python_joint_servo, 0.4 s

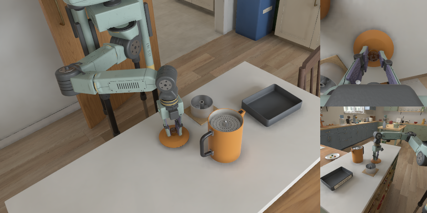R joints 58 98 -83 115 -79 93 -115, 667 1 42, 0 0 -100, -14 -99 0, 28. Torso joints 607. Base. Camera 1391 -292 854, -71 25 -66, 42 90 -12
arm.servo_j([1.014, 1.715, -1.445, 2.001, -1.387, 1.620, -1.999])
arm.gripper.move(0.028)
torso.move(0.607)
base.move(0.000, 0.000, 0.000)

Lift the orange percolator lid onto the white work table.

arm.servo_j([1.013, 1.716, -1.446, 1.999, -1.387, 1.621, -2.000])
arm.gripper.move(0.046)
